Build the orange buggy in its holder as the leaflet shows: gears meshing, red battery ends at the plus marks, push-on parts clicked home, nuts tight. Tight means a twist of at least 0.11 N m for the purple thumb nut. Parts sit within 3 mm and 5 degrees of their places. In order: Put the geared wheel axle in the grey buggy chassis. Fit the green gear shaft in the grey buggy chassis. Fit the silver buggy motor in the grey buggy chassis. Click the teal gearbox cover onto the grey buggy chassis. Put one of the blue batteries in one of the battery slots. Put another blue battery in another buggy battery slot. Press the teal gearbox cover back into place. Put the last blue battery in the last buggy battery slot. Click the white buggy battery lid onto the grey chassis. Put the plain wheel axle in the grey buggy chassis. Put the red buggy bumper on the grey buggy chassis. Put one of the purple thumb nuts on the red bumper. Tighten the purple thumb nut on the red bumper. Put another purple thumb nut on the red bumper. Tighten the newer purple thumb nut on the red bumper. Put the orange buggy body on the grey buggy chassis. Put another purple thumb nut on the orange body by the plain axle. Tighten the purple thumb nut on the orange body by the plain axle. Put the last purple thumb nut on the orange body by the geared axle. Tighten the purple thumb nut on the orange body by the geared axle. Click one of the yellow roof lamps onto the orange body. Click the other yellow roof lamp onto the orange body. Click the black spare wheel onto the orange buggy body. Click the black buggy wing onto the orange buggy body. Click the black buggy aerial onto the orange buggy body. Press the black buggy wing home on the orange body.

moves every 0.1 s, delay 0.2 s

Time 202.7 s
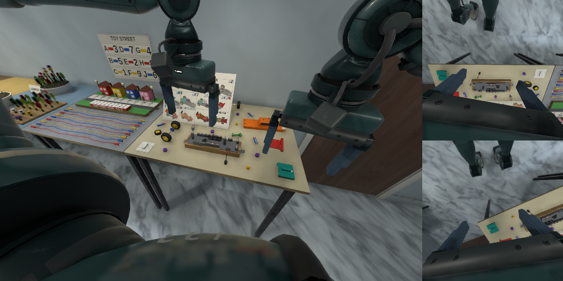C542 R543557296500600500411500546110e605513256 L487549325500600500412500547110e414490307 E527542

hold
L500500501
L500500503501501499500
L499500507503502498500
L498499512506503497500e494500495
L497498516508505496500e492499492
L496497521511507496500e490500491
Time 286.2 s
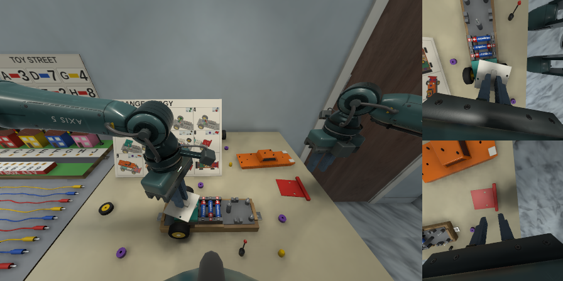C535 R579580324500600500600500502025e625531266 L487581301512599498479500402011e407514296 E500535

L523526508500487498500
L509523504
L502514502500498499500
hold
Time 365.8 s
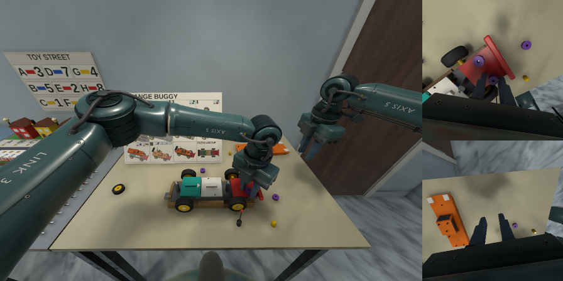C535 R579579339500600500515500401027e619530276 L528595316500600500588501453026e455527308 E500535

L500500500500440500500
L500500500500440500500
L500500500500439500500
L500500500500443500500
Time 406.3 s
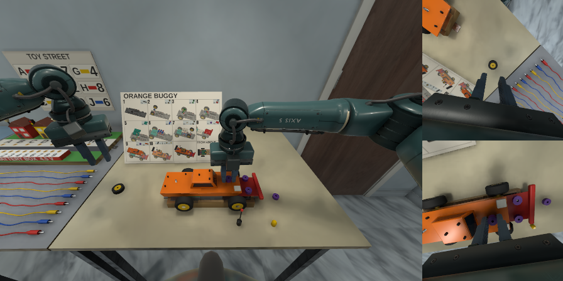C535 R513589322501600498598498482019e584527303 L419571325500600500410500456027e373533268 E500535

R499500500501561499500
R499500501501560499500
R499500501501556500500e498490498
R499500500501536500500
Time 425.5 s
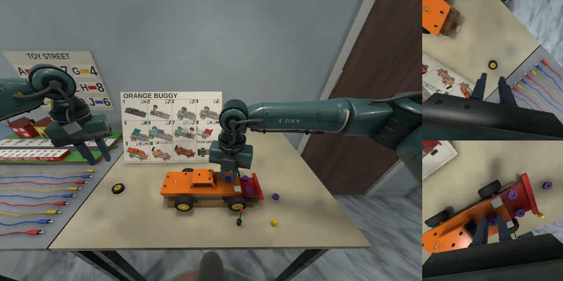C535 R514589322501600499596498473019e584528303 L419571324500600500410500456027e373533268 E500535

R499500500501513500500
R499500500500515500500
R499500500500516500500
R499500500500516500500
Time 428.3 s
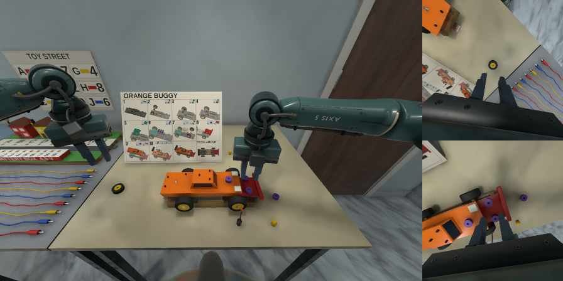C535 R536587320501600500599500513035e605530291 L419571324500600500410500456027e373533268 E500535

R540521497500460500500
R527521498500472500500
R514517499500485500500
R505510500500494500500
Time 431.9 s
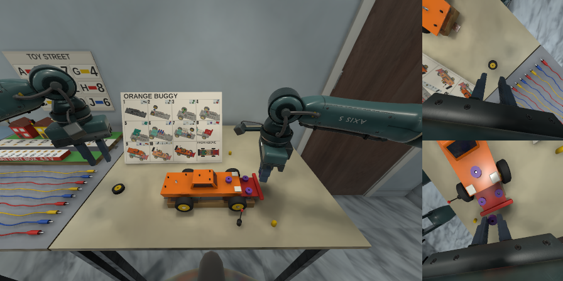C535 R530580319501600500494500600019e600529295 L419571324500600500410500456027e373533268 E500535

R453495502500450500500
R453495502499450500500
R453495502499450501500
R453495502500450501500
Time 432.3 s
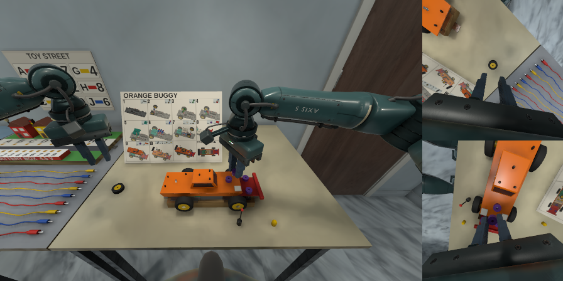C535 R513578320501600500434501575019e582528304 L419571324500600500410500456027e373533268 E500535

R454496502500450501500e455499509
R453497501500450501500e455499506
R453500501500450501500e455500503
R456507501500452500500e457505501
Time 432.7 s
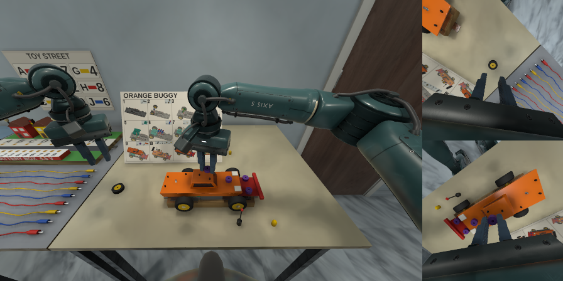C535 R490576321501600499400501502019e562529308 L419571324500600500410500456027e373533268 E500535

R460513502500457500500
R473518501500471501500
R487519501500485501500
R497512501
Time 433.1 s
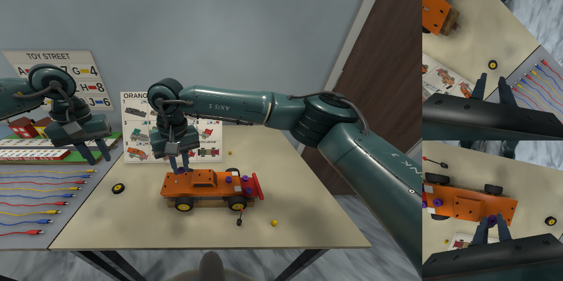C535 R474581321501600498416500445019e546532308 L419571324500600500410500456027e373533268 E500535

hold
R500500500501500500500
hold
R500501500
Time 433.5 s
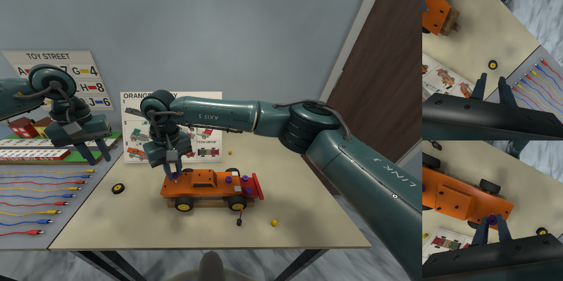C535 R473584322501600499419500441019e545534308 L419571324500600500410500456027e373533268 E500535

R501504500
R501507499
R501508499500499500500
R500508499
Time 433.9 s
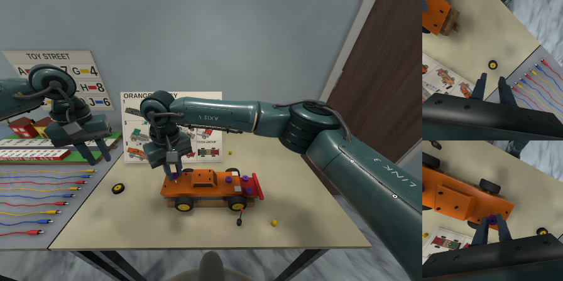C535 R473586322501600499419500441019e546534309 L419571324500600500410500456027e373533268 E500535

R500507500
R500505500
R500502500
hold
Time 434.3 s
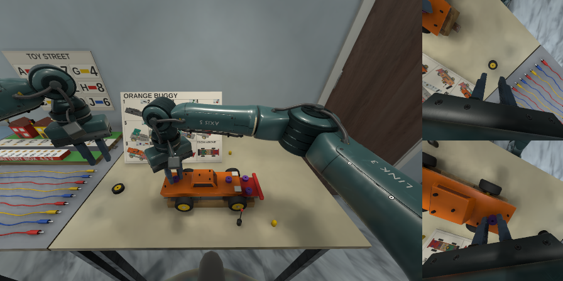C535 R473588321501600499420500440019e546536309 L419571324500600500410500456027e373533268 E500535

hold
R500501500500524500500
R500501500501549500500
R500501500501559500500
R500501500500559500500
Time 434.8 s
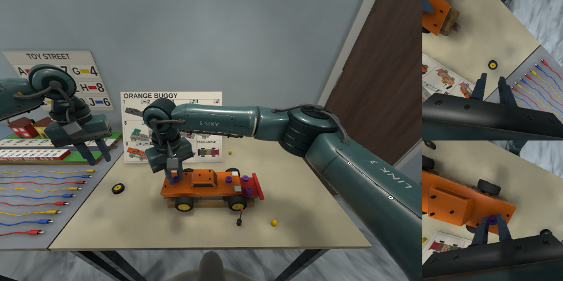C535 R473588321501600499408500461019e546535309 L419571324500600500410500456027e373533268 E500535

R500501500500559500500
R500501500500559500500
R500501500500559500500
R500501500500559500500
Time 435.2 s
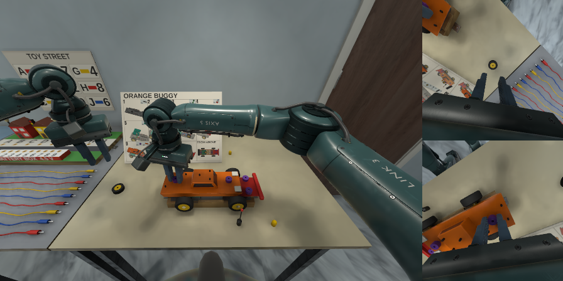C535 R473588321501600500416501554019e546534309 L419571324500600500410500456027e373533268 E500535

R500501500500559500500
R499501500500559500500
R499501500500559500500
R500501500500559500500
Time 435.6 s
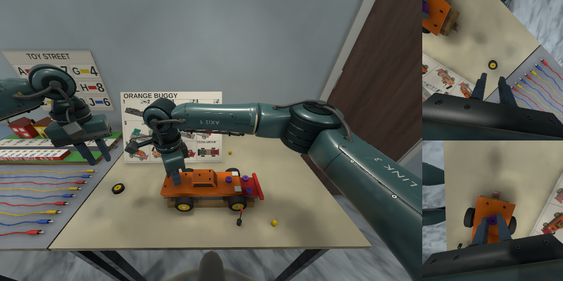C535 R473588321501600499477501597019e546533309 L419571324500600500410500456027e373533268 E500535

R500501500500559500500
R500501500500559500500
R500501500500559499500
R500501500500559499500
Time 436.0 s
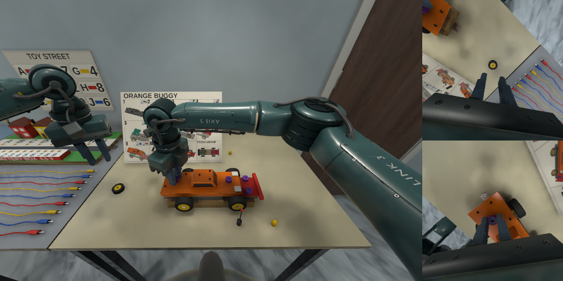C535 R473588321500600499559500581019e546531308 L419571324500600500410500456027e373533268 E500535

R500501500501558500500
R500501501501559500500
R500501501500559500500
R500501500500559500500
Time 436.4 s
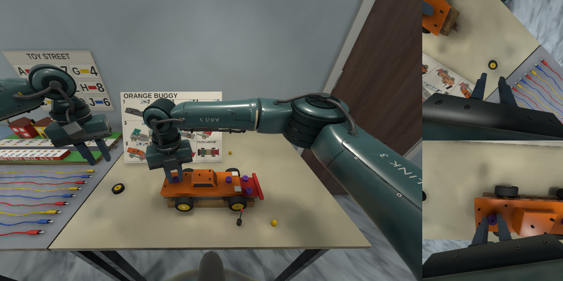C535 R473588321500600500600500496019e546529308 L419571324500600500410500456027e373533268 E500535

R500501500500559500500
R500501500500559500500
R500501500500559500500
R500501500500555500500
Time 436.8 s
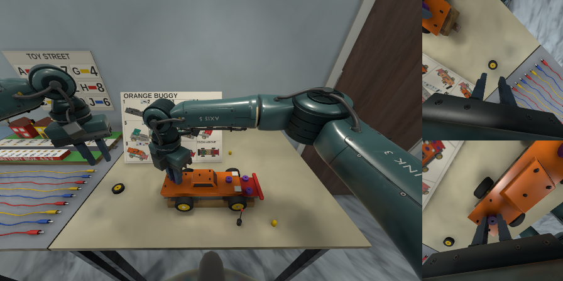C535 R473588321500600500570500428019e545526307 L419571324500600500410500456027e373533268 E500535

R500501500500535500500
R500501500500509500510
R500501500500477500506
R500501500500452500500
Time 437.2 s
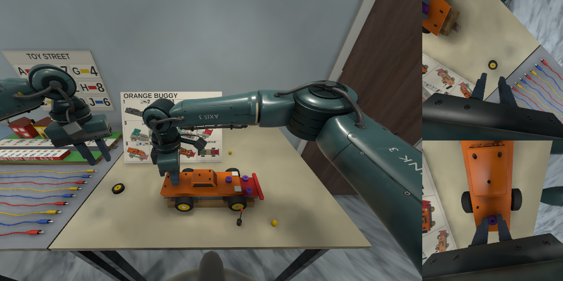C535 R473588321500600500514500401019e545524307 L419571324500600500410500456027e373533268 E500535

R500500500500441500500
R500500500500439500500
R501500501500439500500
R500499500500440500500
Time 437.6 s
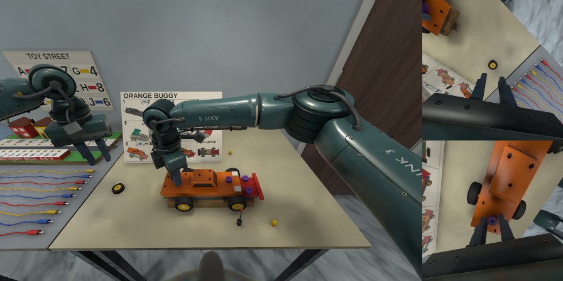C535 R473589321500600500573499432025e546527308 L419571324500600500410500456027e373533268 E500535

R500500500500440500500
R500500500500440500500
R500500500500440500500
R500500500500439500500
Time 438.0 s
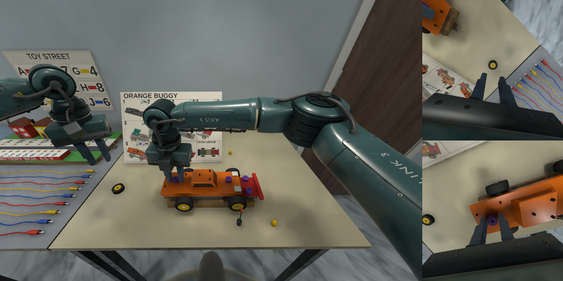C535 R473589321501600500599499514025e546530308 L419571324500600500410500456027e373533268 E500535

R500500500500439500500
R500500500500440500500
R500500500500440500500
R500500500500439500500
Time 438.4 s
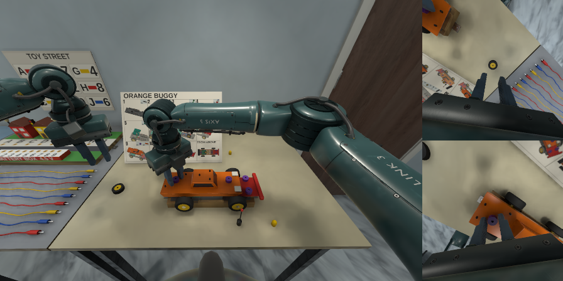C535 R473589321501600500551500586025e546532308 L419571324500600500410500456027e373533268 E500535

R500500500500439500500
R500500500500440500500
R500500500500440500500
R500500500499440500500
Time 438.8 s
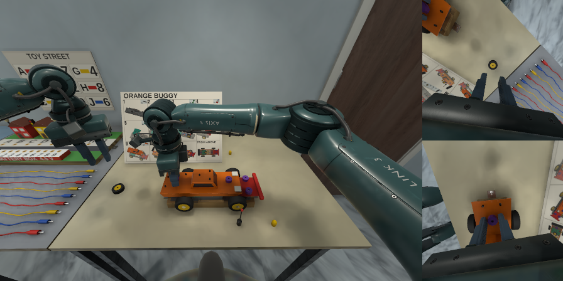C535 R473589321500600500455500589025e546534309 L419571324500600500410500456027e373533268 E500535

R500500500499440500500
R499500500500439500500
R500500500500439500500
R500500500500439500500
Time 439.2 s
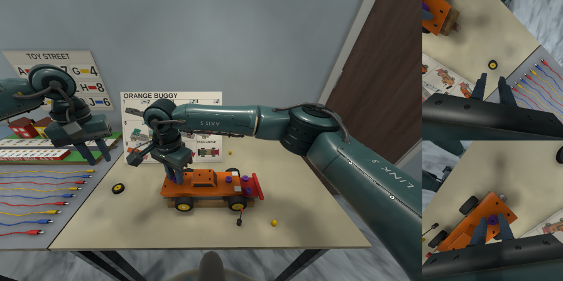C535 R473589321500600499402500521025e546535309 L419571324500600500410500456027e373533268 E500535

R500500500500440500500
R500500500500444500500
R500500500500464500500
hold
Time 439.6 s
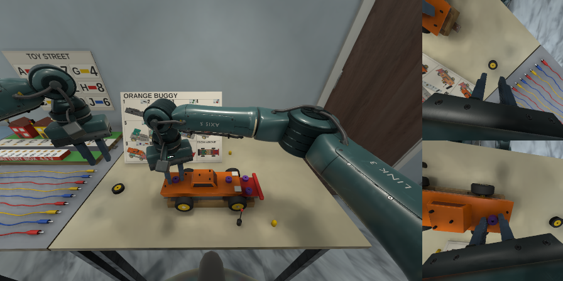C535 R473589321501600499421500438025e546536309 L419571324500600500410500456027e373533268 E500535

R500500500500498500500
hold
hold
R500501500500525500485
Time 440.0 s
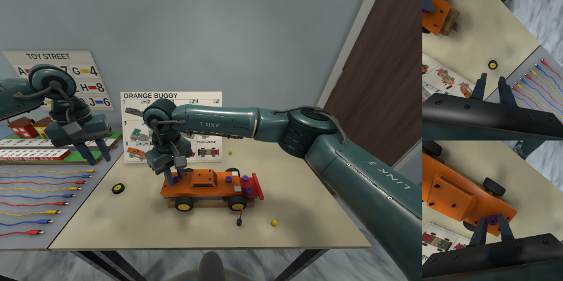C535 R473589321501600499430500429025e546537309 L419571324500600500410500456027e373533268 E500535

R500501500500550500500
R500500500500560500500
R500500500500561500500
R500500500500561500500
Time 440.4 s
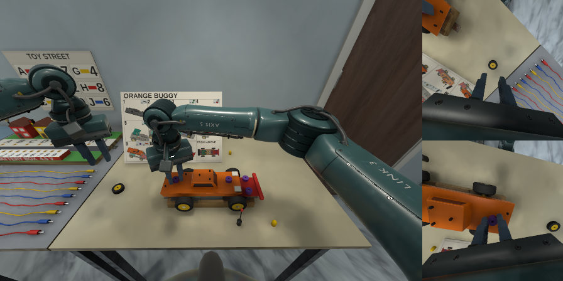C535 R473589321500600499400500490020e546536309 L419571324500600500410500456027e373533268 E500535

R500500500500560500500
R500500500500560499500
R500500500500561499500
R500500500500561500500
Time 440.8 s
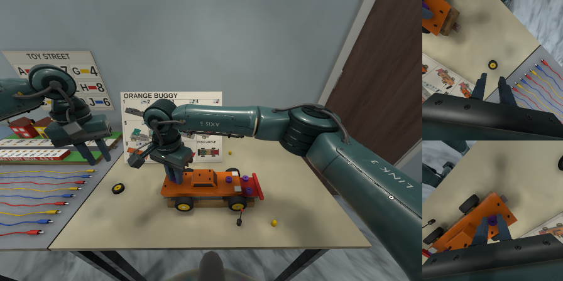C535 R473589321501600499430501571020e546535309 L419571324500600500410500456027e373533268 E500535

R500500500500560500500
R500500500500560500500
R500500500501560500500
R500500500500561499500e498493499
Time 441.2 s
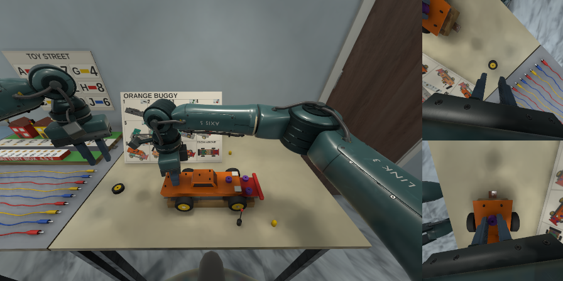C535 R473589321500600499501501600020e546534309 L419571324500600500410500456027e373533268 E500535

R500500500500561499500
R500500500501560500500
R500500500501560500500
R500500500500561500500
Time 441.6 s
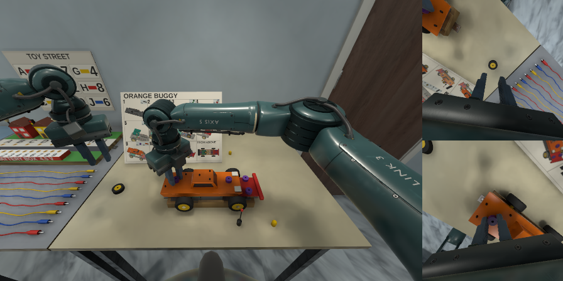C535 R473589321501600499578500562020e546531308 L419571324500600500410500456027e373533268 E500535

R500500500500561500500
R500500500500560500500
R500500500500560500500
R500500500500561500500
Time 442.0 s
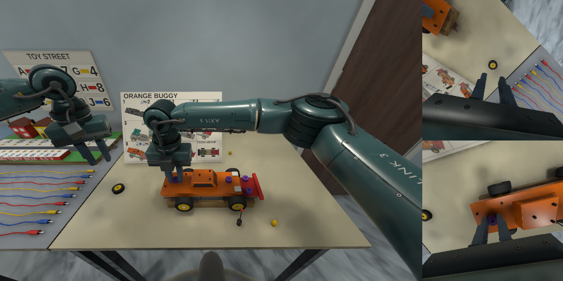C535 R473589321500600500598500478020e546529308 L419571324500600500410500456027e373533268 E500535

R500500500500561500500
R500500500500560500500
R500500500500556500500
R500500500500535500500
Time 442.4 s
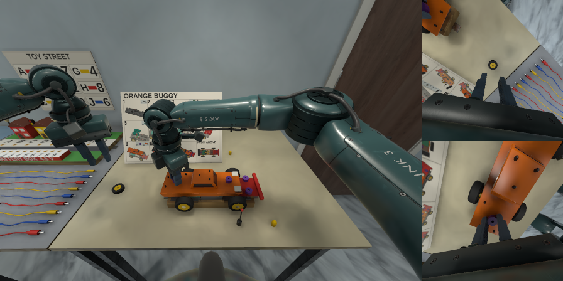C535 R473589321500600500534499406020e546526307 L419571324500600500410500456027e373533268 E500535

R500500500500509500510
R500500500500478500506
R500500500500453500500
R500500500500442500500
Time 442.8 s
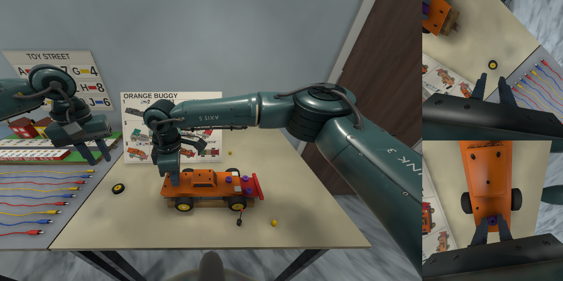C535 R473589321500600500528500404026e545526307 L419571324500600500410500456027e373533268 E500535

R500500500500440500500
R500500500500439500500
R500500500500439500500
R500500500500440500500
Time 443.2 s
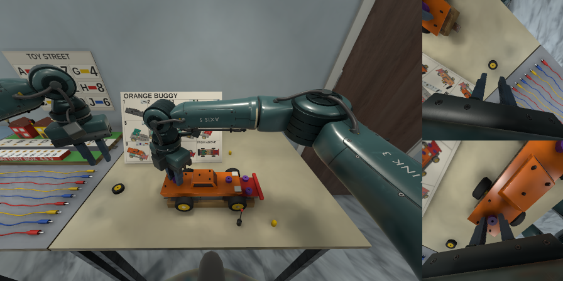C535 R473589321500600499596499470026e546529308 L419571324500600500410500456027e373533268 E500535

R500500500500440500500
R500500500500440500500
R500500500500439500500
R500500500500439500500
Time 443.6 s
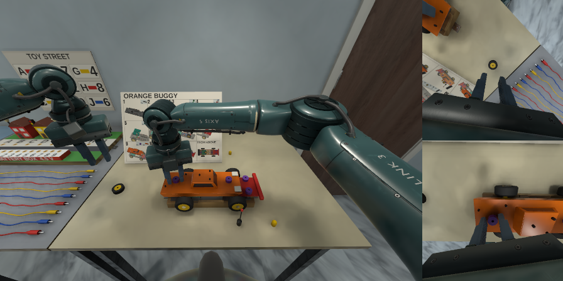C535 R473589321501600499589500546026e546531308 L419571324500600500410500456027e373533268 E500535

R500500500500440500500
R500500500500440500500
R500500500500440500500
R500500500500440500500
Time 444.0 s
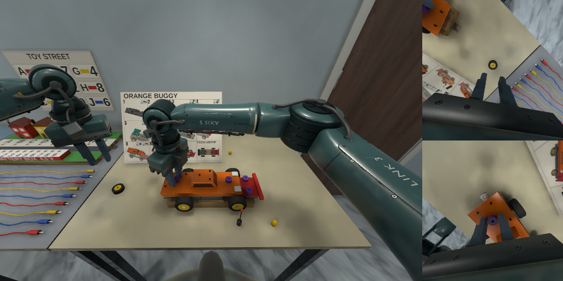C535 R473589321501600500520500598026e546533308 L419571324500600500410500456027e373533268 E500535

R500500500499439500500
R500500500499439500500
R500500500500440500500
R500500500500440500500
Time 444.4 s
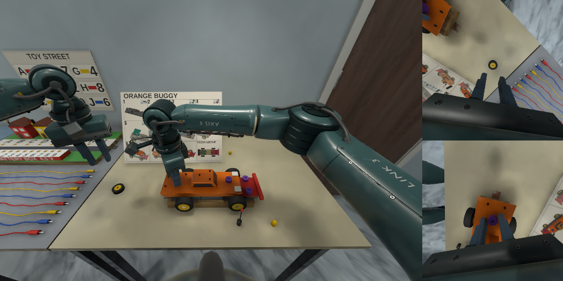C535 R473589321501600499436501577026e546535309 L419571324500600500410500456027e373533268 E500535

R500500500500439500500
R500500500500439500500
R500500500500440500500
R500500500500440500500
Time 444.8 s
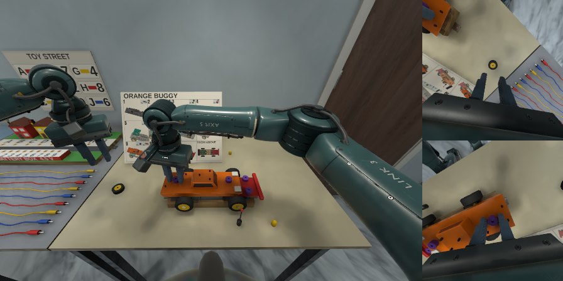C535 R473589321501600500400501498026e546536309 L419571324500600500410500456027e373533268 E500535

R500500500499444500500
R500500500499464500500
R500501500500486500500
hold
